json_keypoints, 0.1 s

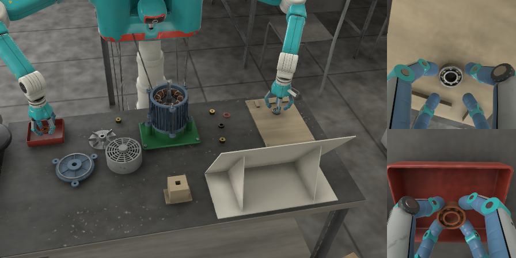R 400 -441 36, 0 0 -100, 69 72 0, 30, tips 0 -21 123, 21 0 123, 0 23 123, -23 0 123. L 413 471 41, 0 0 -100, 93 -36 0, 47, tips 0 30 123, 30 0 123, 0 -31 123, -30 0 123. Base. Camera 1606 -150 1118, -71 16 -69, 19 98 4
{"right": {"points": [400.8, -440.6, 155.8, 383.1, -458.8, 35.9, 417.9, -422.4, 35.8], "thumb": [0.0, -21.0, 122.9], "index": [21.1, 0.0, 123.3], "middle": [0.0, 22.7, 123.2], "ring": [-22.6, 0.0, 123.4]}, "left": {"points": [412.7, 471.3, 161.1, 444.2, 459.2, 41.1, 381.3, 483.3, 41.1], "thumb": [0.0, 30.2, 122.9], "index": [30.0, 0.0, 122.9], "middle": [0.0, -30.5, 123.4], "ring": [-29.8, 0.0, 122.8]}, "base": [0.0, 0.0, 0.000]}

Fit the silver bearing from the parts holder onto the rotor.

{"right": {"points": [399.9, -440.3, 135.5, 387.4, -453.2, 15.5, 412.1, -427.4, 15.5], "thumb": [0.0, -15.3, 120.8], "index": [12.4, 0.0, 120.3], "middle": [-2.0, 12.0, 119.4], "ring": [-10.9, 0.0, 118.6]}, "left": {"points": [412.7, 472.0, 142.7, 444.3, 460.0, 22.7, 381.3, 484.2, 22.7], "index": [30.4, 0.0, 123.0], "middle": [0.0, -30.7, 123.0], "ring": [-30.1, 0.0, 122.9]}}
